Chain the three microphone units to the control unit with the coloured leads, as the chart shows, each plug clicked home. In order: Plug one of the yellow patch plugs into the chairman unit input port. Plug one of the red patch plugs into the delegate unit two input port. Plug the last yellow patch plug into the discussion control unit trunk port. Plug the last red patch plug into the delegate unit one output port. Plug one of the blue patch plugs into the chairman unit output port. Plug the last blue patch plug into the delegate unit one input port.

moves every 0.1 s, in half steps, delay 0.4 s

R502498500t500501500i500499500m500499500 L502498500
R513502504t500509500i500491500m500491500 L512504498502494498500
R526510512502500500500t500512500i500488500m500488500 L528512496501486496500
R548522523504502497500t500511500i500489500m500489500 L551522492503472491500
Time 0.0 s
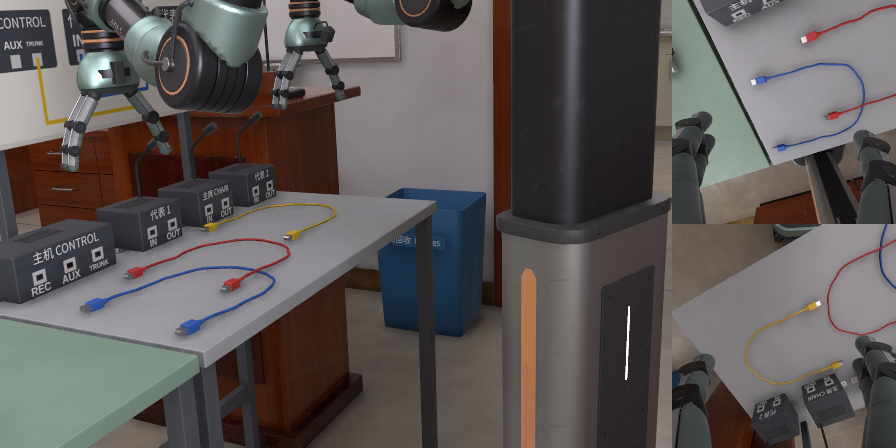C515 R486536628500600500422500438126t500425646i512574647m488574647e540494572 L417543535500600500578500563126t500575645i512426647m488426647e463511475

R572532535503502495500t500508499i500490499m500490499 L573532491504458487500
R592538545505502495500t500507500i500489500m500489500 L589538486504448483500
R603544549505500495500t500506500i500489500m500489500 L595536483503444481500
R609546550507500495500t500506500i500488500m500488500 L598532481501442480500
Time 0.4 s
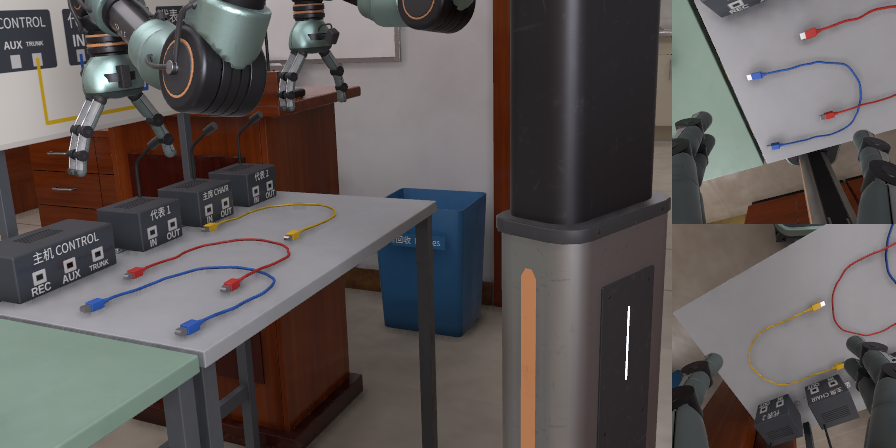C515 R491539631501600501421502438109t500436646i512562647m488562647e543496572 L422546534503600501571497571126t500575645i512426647m488426647e466513473

R609540548507500493500t500507500i500489500m500489500 L592526480499442480500
R614540545507498493500t500508500i500489500m500489500 L592524478497442478500
R614534541507496493500t500508500i500488500m500488500 L586518479497444478500
R617532537507496493500t500508500i500488500m500488500 L582512477496446476500
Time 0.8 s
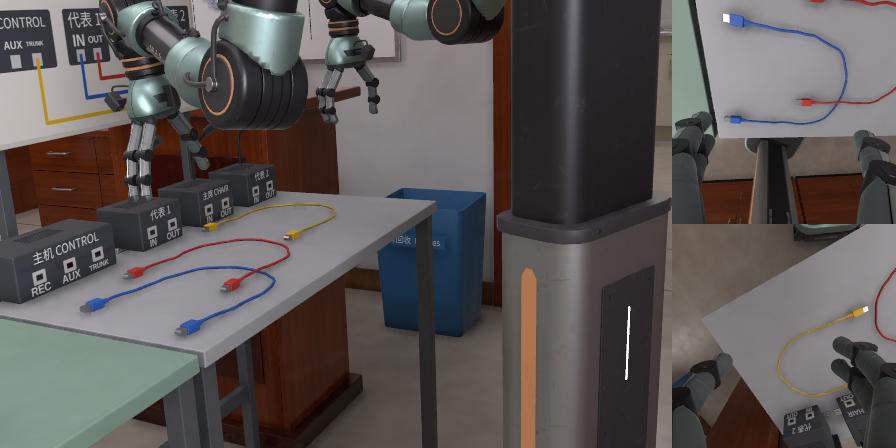C515 R508546640504600504421506439091t500443646i512551647m488551647e553501575 L439553532513599506542489590126t500575645i512426647m488426647e476516468

R619526534509494491500t500509500i500488500m500488500 L578506478494448477500
R620522528509492491500t500509500i500488500m500488500 L562502482493458481500
R623520526509490491500t500510500i500495500m500495500 L544502485496470486500
R627516523508486489500t500512500i500494500m500494500 L525500490497482492500
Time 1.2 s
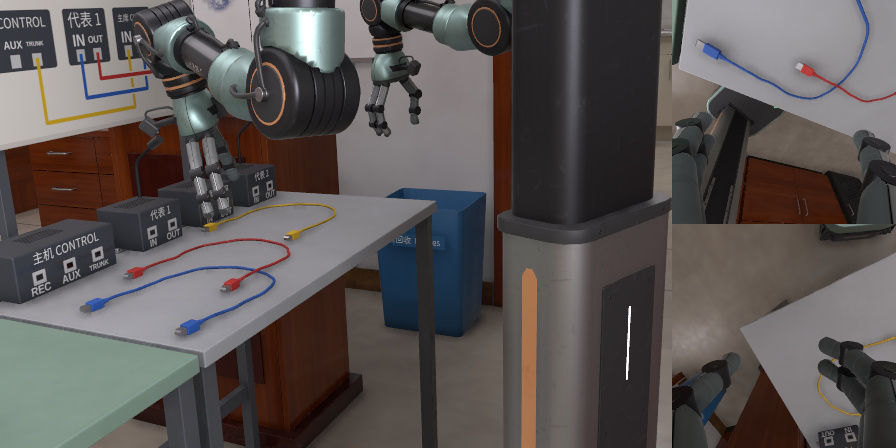C515 R535556651510599510423514438066t500453646i512536647m488536647e575506579 L460558527526596513495488599126t500575645i512426647m488426647e493518457

R622510518506482489500t500512500i500496500m500496500
R627506509506476489500i500499500m500499500 L502500498
R626504501504470489500t500509498i500491498m500491498
R622506479500458490500t500504500i500499500m500499500
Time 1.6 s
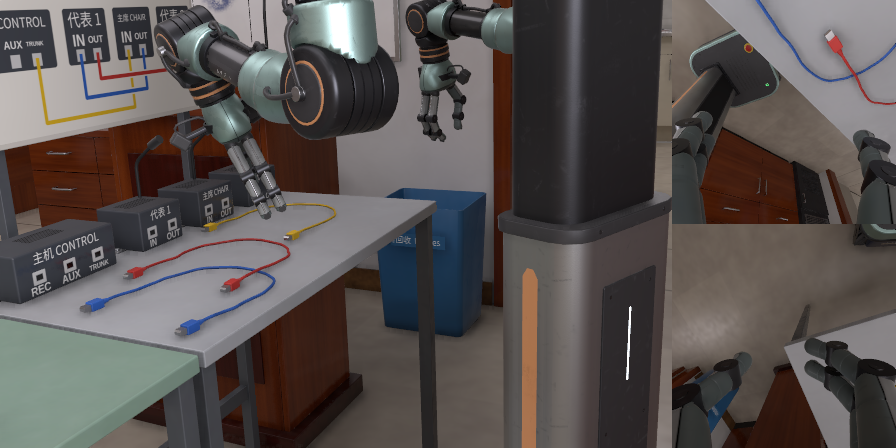C515 R561560657516597517429523433045t500464646i512527647m488527647e594506580 L470558524532593517470493595126t500575645i512426647m488426647e500517453

R614512454495446491500t500509497i500493498m500493498
R587520422487438496500t500501501i500502501m500502501
R547530400480440503500
R517538384477448510500t500497501
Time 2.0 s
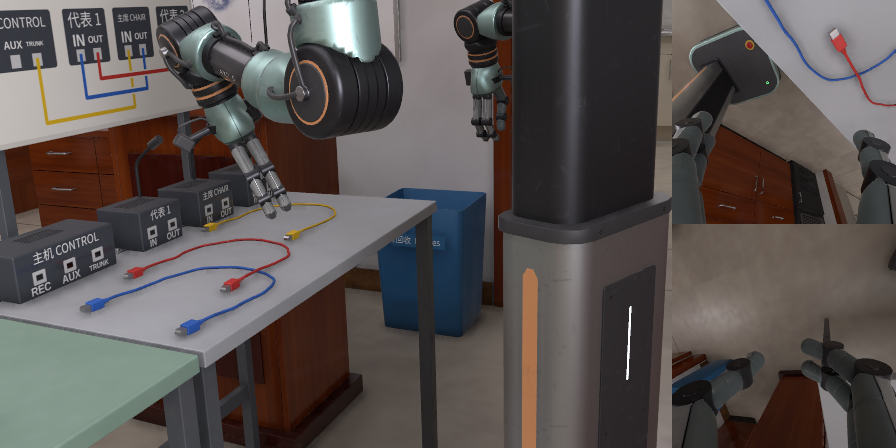C515 R587562657519595523448530420028t500475645i512521646m488521646e619499577 L470558524532593516470494595126t500575645i512426647m488426647e500517453

R498538379476460514500i500502500m500502500
R490534384476470514500
R490530392476476514500
R491520416481484511500
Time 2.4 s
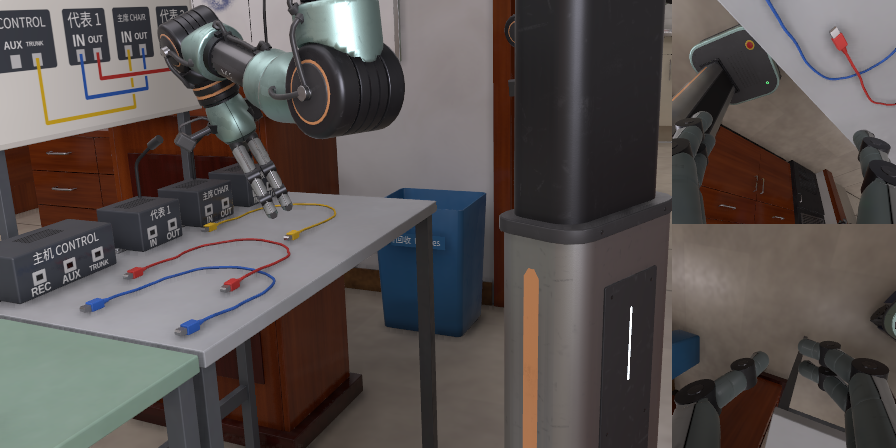C515 R600567641511597520482521404028t500477646i512522647m488522647e639487572 L471558524532593516470494595126t500575645i512426647m488426647e500517453

R495512440487490508500
R495506466493494505500
hold
hold
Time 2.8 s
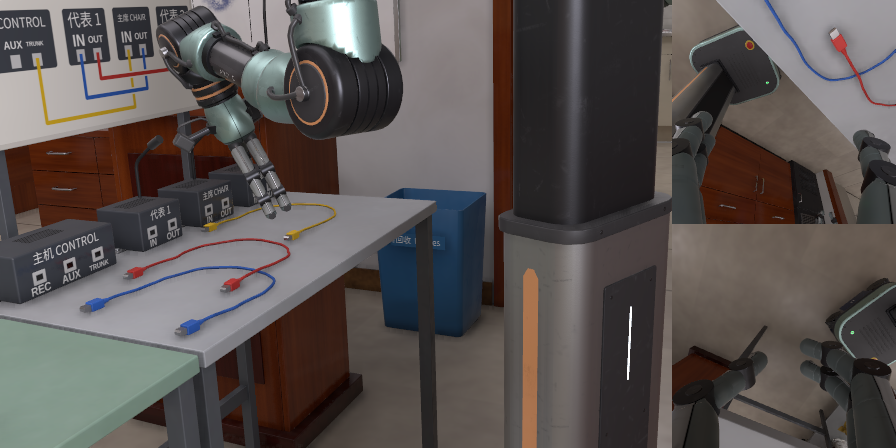C515 R598575618499600504502504400030t500476645i512523647m488523647e648479567 L470558524532593516470494595126t500575645i512426647m488426647e500517453

hold
hold
hold
hold
